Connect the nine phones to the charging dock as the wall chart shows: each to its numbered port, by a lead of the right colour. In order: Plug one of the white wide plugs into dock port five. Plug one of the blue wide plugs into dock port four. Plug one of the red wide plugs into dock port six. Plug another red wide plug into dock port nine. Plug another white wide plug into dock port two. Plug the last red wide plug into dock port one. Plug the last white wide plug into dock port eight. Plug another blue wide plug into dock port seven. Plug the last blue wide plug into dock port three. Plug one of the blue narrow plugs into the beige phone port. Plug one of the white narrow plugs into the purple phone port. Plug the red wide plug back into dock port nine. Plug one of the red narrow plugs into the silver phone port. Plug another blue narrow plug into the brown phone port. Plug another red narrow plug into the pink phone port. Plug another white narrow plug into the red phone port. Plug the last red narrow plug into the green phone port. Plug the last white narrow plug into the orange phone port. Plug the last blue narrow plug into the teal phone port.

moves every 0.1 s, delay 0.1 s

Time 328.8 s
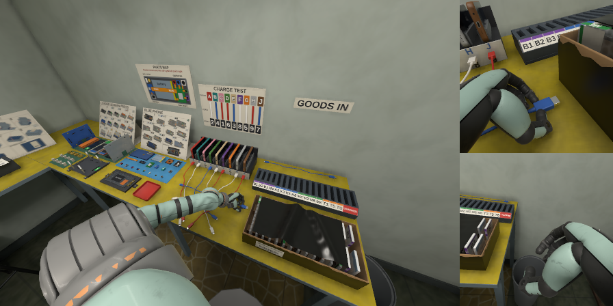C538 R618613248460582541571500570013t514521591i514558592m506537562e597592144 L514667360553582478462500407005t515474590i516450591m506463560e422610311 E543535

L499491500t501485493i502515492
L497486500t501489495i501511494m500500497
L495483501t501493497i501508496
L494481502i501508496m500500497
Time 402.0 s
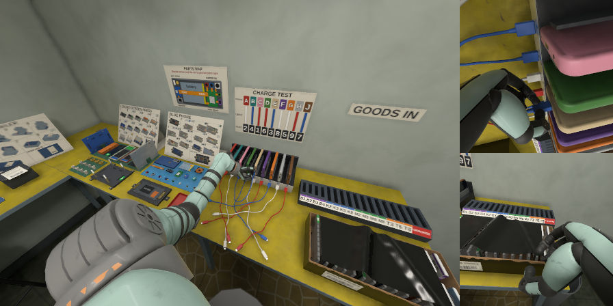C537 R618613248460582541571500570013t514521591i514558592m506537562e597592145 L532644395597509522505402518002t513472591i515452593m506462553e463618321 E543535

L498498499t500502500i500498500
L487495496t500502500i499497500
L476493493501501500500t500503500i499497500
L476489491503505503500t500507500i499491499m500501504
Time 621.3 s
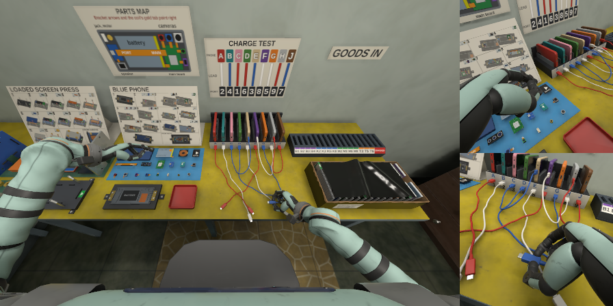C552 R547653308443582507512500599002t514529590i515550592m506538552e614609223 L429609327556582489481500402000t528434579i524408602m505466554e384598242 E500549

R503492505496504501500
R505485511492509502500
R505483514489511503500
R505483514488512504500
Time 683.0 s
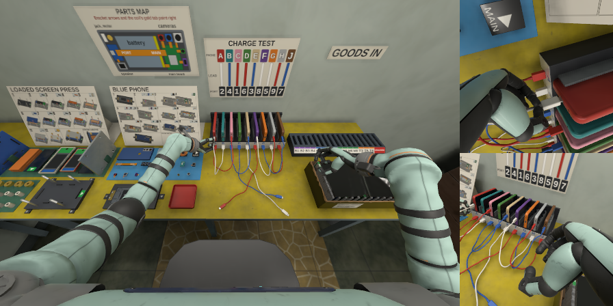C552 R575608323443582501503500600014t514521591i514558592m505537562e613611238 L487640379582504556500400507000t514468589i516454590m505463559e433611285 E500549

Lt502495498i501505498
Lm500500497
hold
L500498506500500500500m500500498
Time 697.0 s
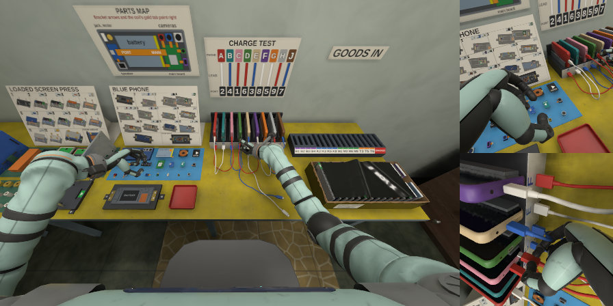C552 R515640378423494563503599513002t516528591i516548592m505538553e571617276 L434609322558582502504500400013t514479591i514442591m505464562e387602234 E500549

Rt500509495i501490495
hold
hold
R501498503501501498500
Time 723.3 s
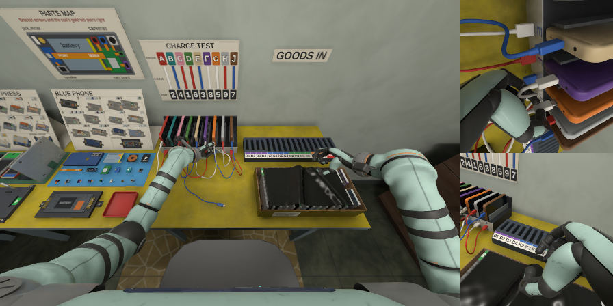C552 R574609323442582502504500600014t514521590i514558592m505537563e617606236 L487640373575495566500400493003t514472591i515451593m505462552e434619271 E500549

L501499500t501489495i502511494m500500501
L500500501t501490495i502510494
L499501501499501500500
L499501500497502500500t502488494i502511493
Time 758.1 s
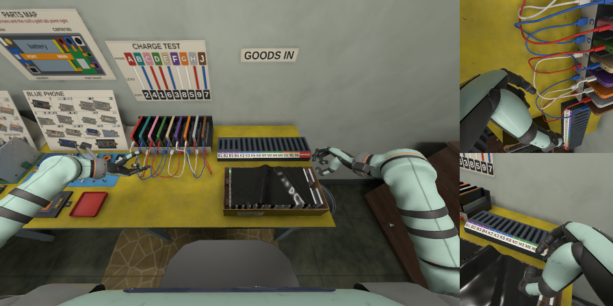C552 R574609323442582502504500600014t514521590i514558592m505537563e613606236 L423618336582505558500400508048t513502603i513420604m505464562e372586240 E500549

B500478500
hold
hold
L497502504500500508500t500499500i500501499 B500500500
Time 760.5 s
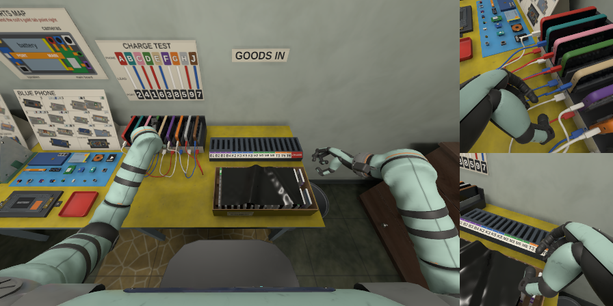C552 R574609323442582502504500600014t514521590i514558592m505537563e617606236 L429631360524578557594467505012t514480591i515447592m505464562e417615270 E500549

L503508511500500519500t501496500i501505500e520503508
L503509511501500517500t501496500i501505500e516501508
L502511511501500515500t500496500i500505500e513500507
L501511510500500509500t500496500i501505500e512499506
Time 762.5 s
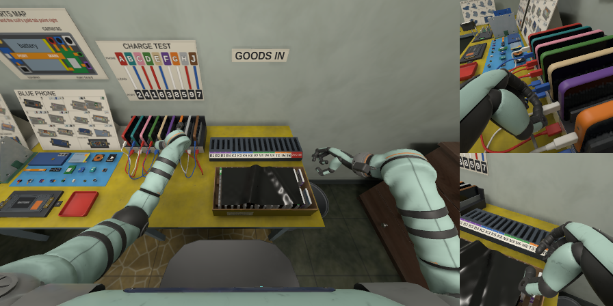C552 R574609324442582502504500600014t514521590i514558592m505537563e617607236 L430640373494582557599500511000t514465590i516458591m505463557e435614280 E500549

hold
Lm500500498
Lt506476480m500500498
hold
L499500500t504482486i504516486m500500501
L500498498t502495495i501503495
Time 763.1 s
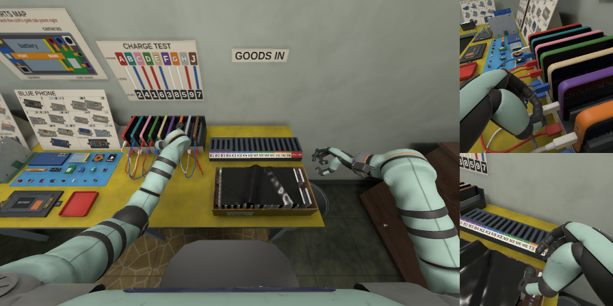C552 R574609324442582502504500600014t514521590i514558592m505537563e617607236 L430640373494582557599500511000t514465590i516458591m505463554e435614280 E500549

L500497497t501507500i499492500m500500505
L499497496t501509501i499490501
L499496496
L499496496i499495501m500500502
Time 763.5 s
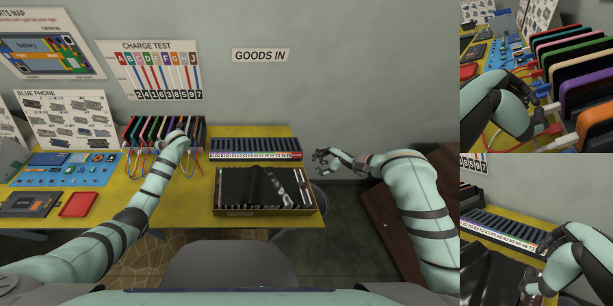C552 R574609323442582502504500600014t514521590i514558592m505537563e617606235 L430639371494582557599500511001t515471590i515451591m506464558e435615278 E500549

Lm500500504
hold
Lm500500502
hold
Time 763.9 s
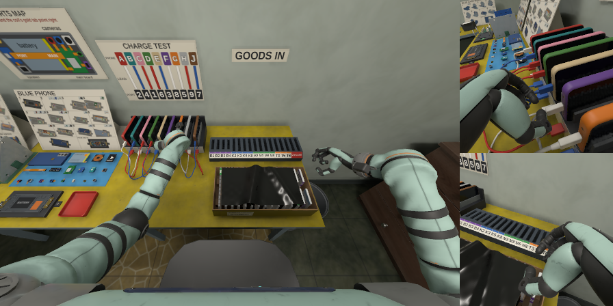C552 R574609323442582502504500600014t514521590i514558592m505537563e617606236 L430639371494582557599500511006t515474591i515448592m506464562e435615278 E500549

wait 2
L500500501500502500500
L500502504500503500500
L500504505500503500500
L499504505500503500500
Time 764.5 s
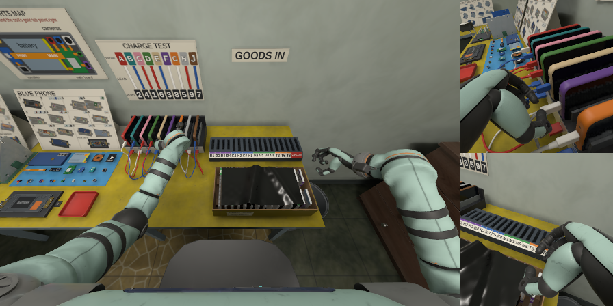C552 R574609323442582502504500600014t514521590i514558592m505537563e617607236 L430640372495582557600500509006t515474591i515447592m506464562e434615279 E500549

L499503504
L500502503
L500500501
hold
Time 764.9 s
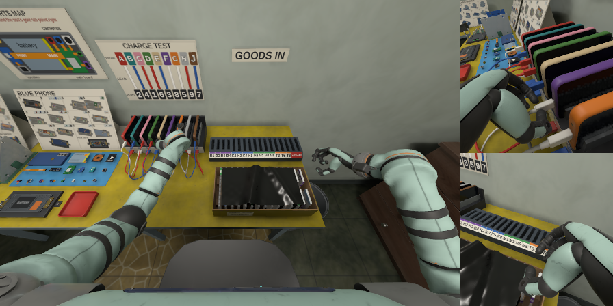C552 R574609323442582502504500600014t514521590i514558592m505537563e617606235 L431642374496582557600500507006t515474591i515448592m506464562e434614280 E500549

L499499499
hold
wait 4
L499499500
hold
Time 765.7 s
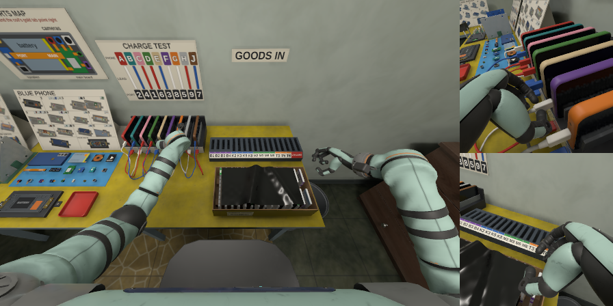C552 R574609323442582502504500600014t514521590i514558592m505537563e617606236 L430642374496582557600500506006t515474591i515448592m506464562e434614280 E500549

hold
L499499499
hold
Lt500495500i501505500
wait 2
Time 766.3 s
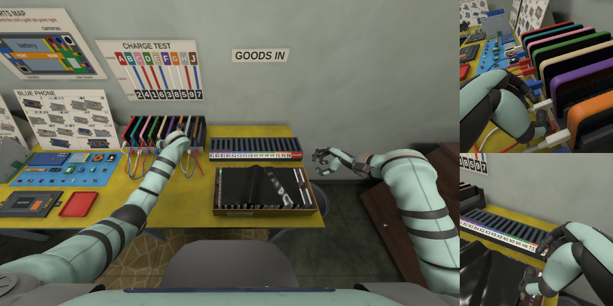C552 R574609323442582502504500600014t514521590i514558592m505537563e617606235 L430642374496582557600500507003t515472591i515450592m506464562e434614280 E500549

Lt500502499i500505500
Li500505500
Lt500497498i500504498
Lt501486493i502509493m500500498
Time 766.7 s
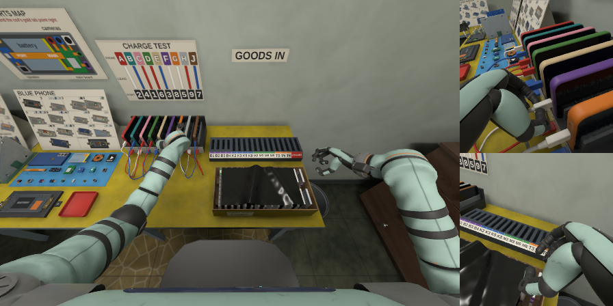C552 R574609323442582502504500600014t514521590i514558592m505537563e617606235 L430642374496582557600500506001t515472590i515454592m506464562e434614280 E500549

Lt503479487i504515487m500500497
Lt503479486i504517486
Lt503478486i504519485m500500497
Lm500500497
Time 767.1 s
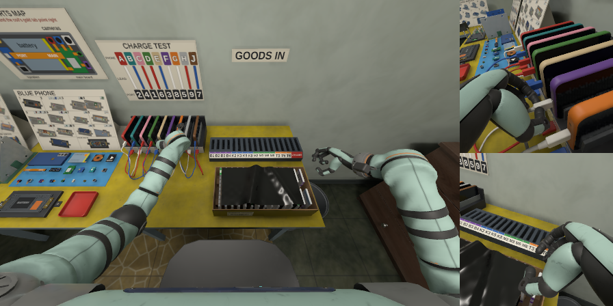C552 R574609323442582502504500600014t514521590i514558592m505537563e617606235 L430642374496582557600500506000t515470590i516454591m506464560e434614280 E500549

hold
Lm500500497
Lt505476482i506522480
L499498500497499500500t505475481i506522479m500500497
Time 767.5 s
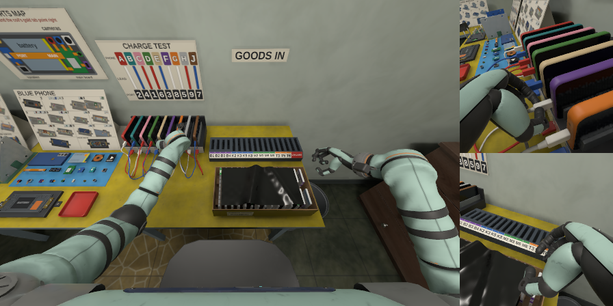C552 R574609323442582502504500600014t514521590i514558592m505537563e617606235 L430642374496582557600500506000t514469590i516454592m506464556e434614280 E500549

L499498501495497500500t505474480i506524478
L500498501496497500500m500499498
L500498502497498500500
hold
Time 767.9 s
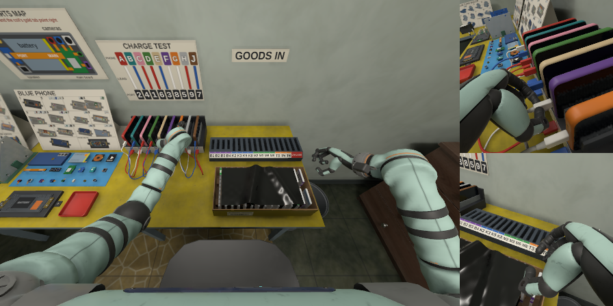C552 R574609323442582502504500600014t514521590i514558592m505537563e617607236 L430642375494586551599501510000t514469591i516454592m506463553e437612283 E500549

L499499502
hold
hold
L499499502501498500500
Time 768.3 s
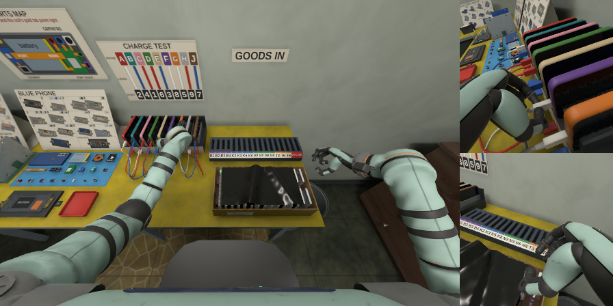C552 R574609324442582502504500600014t514521590i514558592m505537563e617607236 L430642375494586551599501510000t513469591i516453592m506463553e437612284 E500549

L500499503502496500500
L500499504503495499500
L500498504503496499500
L500499503502498500500
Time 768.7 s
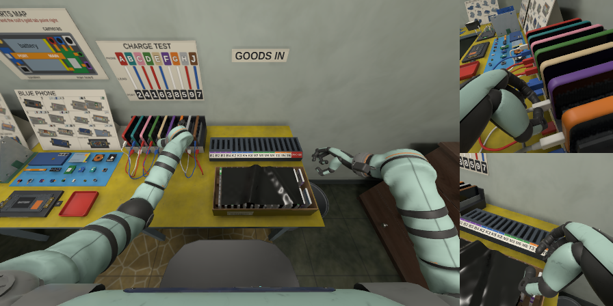C552 R574609324442582502504500600014t514521590i514558592m505537563e617607236 L430641376492584553599500516000t512468590i516453593m506463553e438612285 E500549

hold
hold
L499499502
Lt508476482i506525476
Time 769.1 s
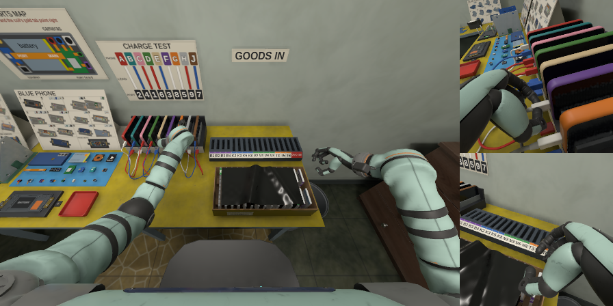C552 R574609324442582502504500600014t514521590i514558592m505537563e617607236 L431641376491584554599500517000t512468590i516453593m506463553e439612285 E500549

hold
hold
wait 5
L499499501t508477484i506523479
L499499500t503489494i502513492
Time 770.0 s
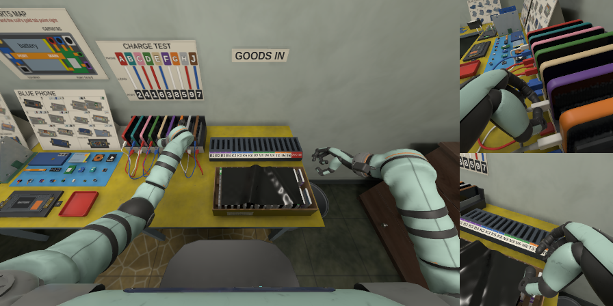C552 R574609324442582502504500600014t514521590i514558592m505537563e617607236 L430641376491584554599500517000t512468590i516453593m506463553e439612285 E500549

Lt499500500i500500501
L499498499t500501500i500499500
Lt500502500i500498500
Lt500503500i499497500
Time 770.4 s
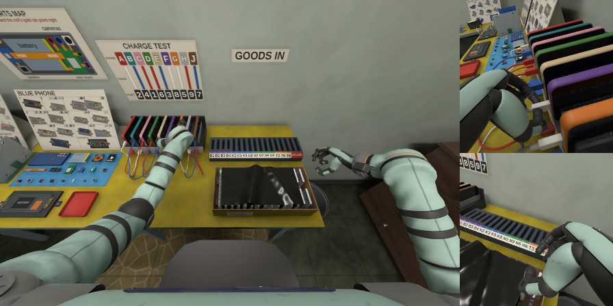C552 R574609323442582502504500600014t514521590i514558592m505537563e617607236 L430641375491584554599500517000t512469590i516452593m506463553e439612284 E500549

Lt500504500i499496500
L499497499t501504500i499495499m500501504
L499491496t502502500i500497499m500500505e497501499
L499484491i500499499m500500505e496504495
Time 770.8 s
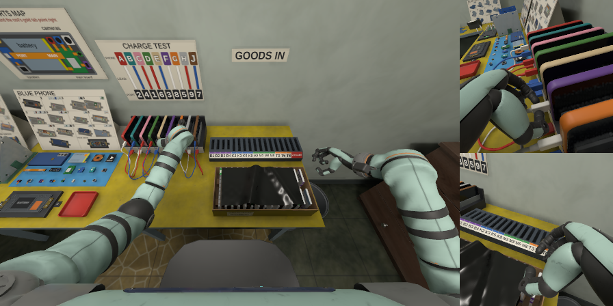C552 R574609323442582502504500600014t514521590i514558592m505537563e617606235 L430640375491584554599500517006t513474590i515447592m506463556e438612283 E500549

L497479481500503500500t502500500m500500505e494510485
L494477473500507500500m500500504
L492478467500511500500m500500504
L490480464500515500500
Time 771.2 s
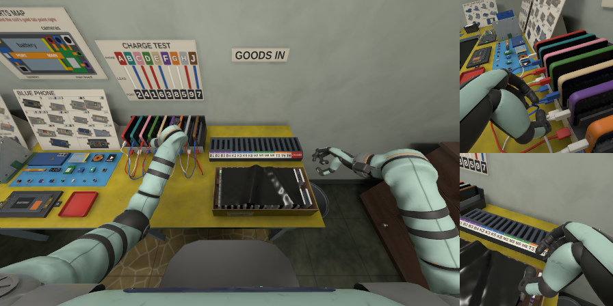C552 R574608323442582502504500600014t514521590i514558592m505537563e617606235 L429631364497584555600500507006t515474590i515447592m506463561e434618274 E500549

L491480464500516500500e473511466
L491480464500516500500
L491481464500517500500
L492481464500517500500
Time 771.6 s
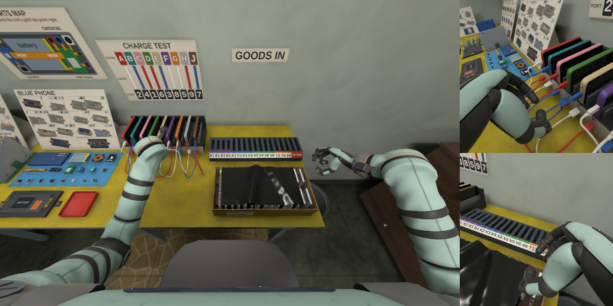C552 R574608323442582502504500600014t514521590i514558592m505537563e617606236 L426622349511583554598499482006t515474590i515447592m506463562e423622259 E500549

L492481466500516501500e475499470
L493483469499514501500e476496473
L494486474499512500500e481496478
L495488480500509500500e485496482
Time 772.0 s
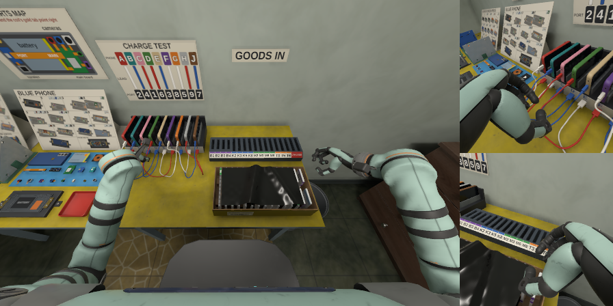C552 R574609324442582502504500600014t514521590i514558592m505537563e617607236 L423615336521584551592500461006t515474590i515447592m506463562e413621247 E500549

L497493489500505500500
hold
hold
hold
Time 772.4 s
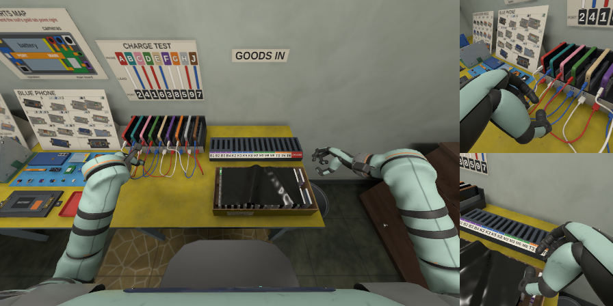C552 R574609323442582502504500600014t514521590i514558592m505537563e617607236 L423614333523584550590500457006t515474590i515447592m506463562e411620244 E500549

L497494498t500503500i500497499
L495489497t499508500i499492499
L494486496t498513501i498487500
L492483496t497512500i498488500
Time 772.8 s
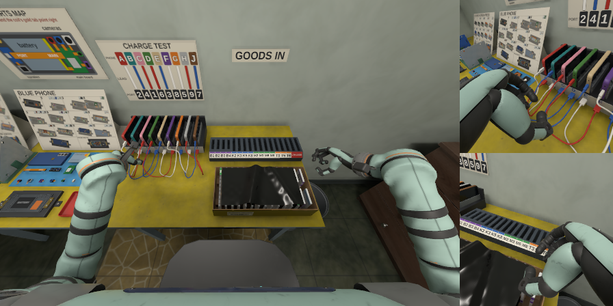C552 R574609323442582502504500600014t514521590i514558592m505537563e617607236 L421611333523584550590500457013t514478590i515443591m506463562e411620245 E500549

L492482496t498509500
L492482496t500504500
L493482496t501502500e500499510
L493483496
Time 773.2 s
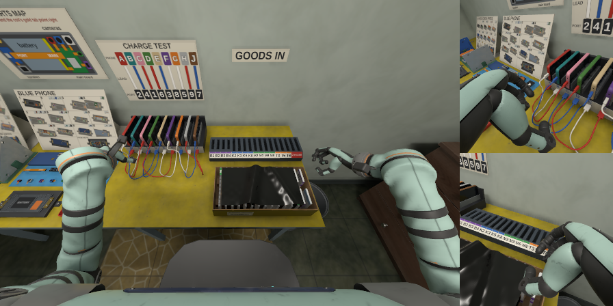C552 R574609323442582502504500600014t514521590i514558592m505537563e617607236 L418604331524584550590500457028t512488591i513433591m506463562e413620248 E500549

L494487496
L495490497
L497493498
hold
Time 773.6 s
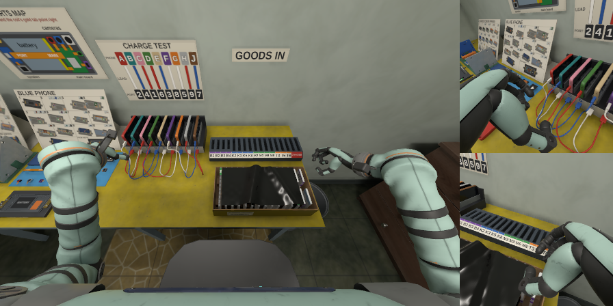C552 R574609323442582502504500600014t514521590i514558592m505537563e617606236 L416599330523584550590500457029t513489591i513433591m506463562e413620252 E500549

hold
hold
L500499499
hold
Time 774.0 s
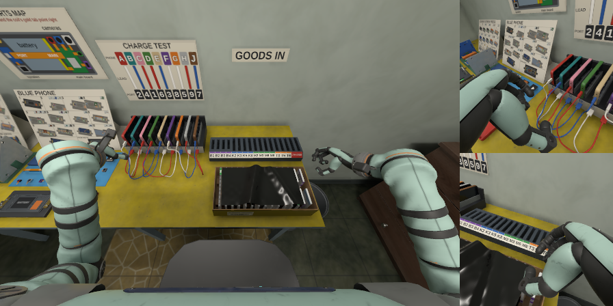C552 R574609323442582502504500600014t514521590i514558592m505537563e617606236 L416599330523584550590500457029t513489591i513433591m506463562e413620252 E500549

hold
hold
hold
hold
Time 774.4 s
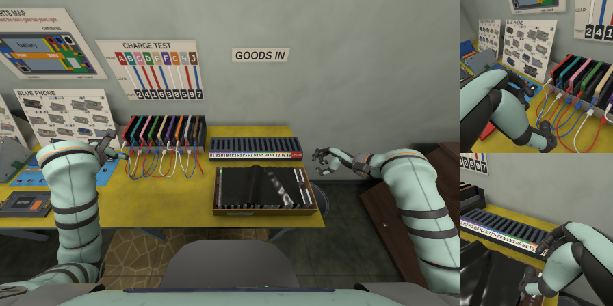C552 R574609323442582502504500600014t514521590i514558592m505537563e617606236 L416599330523584550590500457029t513489591i513433591m506463562e413620252 E500549

done
